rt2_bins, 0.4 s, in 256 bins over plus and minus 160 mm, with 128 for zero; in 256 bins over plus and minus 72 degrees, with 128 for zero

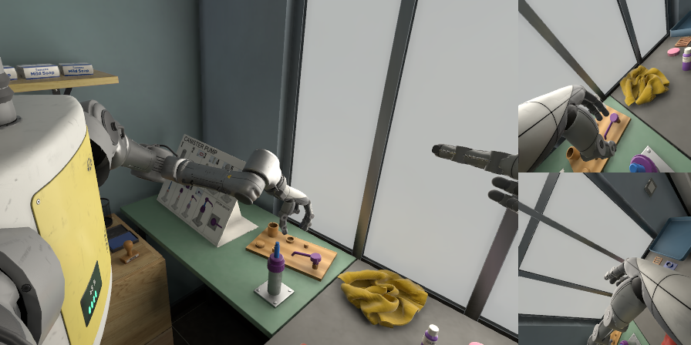R 607 -79 1451, -3 100 -9, 91 -1 -41, 104, tips 9 -10 133, 25 112 135, 7 113 135, -11 113 131. L 565 371 1059, 1 -5 -100, -97 -26 1, 48, tips 13 -19 134, 25 -84 135, 6 -84 135, -11 -44 71. Base. Camera 238 -372 1598, 25 88 -41, 97 -26 4

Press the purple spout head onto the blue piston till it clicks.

0 128 128 128 128 128 128 0 128 128 128 128 128 128 128 128 128 128 128 128 173 149 101 123 126 156 130 128 128 128 128 128 128 128 128 128 128 128 128 128 128 128
